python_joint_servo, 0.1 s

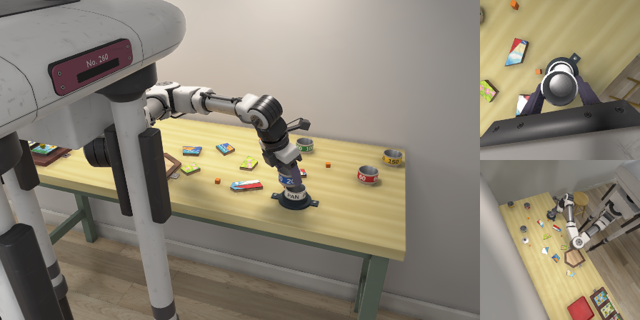R joints -18 84 85 133 -66 -92 104, 545 -314 91, 31 -23 -92, -59 -80 1, 58. Torso joints 606. Base. Camera -368 -522 663, 81 31 -49, 35 -94 -1
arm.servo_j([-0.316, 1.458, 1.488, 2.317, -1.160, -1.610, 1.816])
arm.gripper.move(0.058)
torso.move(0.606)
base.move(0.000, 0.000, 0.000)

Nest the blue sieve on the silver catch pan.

arm.servo_j([-0.298, 1.450, 1.508, 2.264, -1.129, -1.582, 1.845])
arm.gripper.move(0.048)
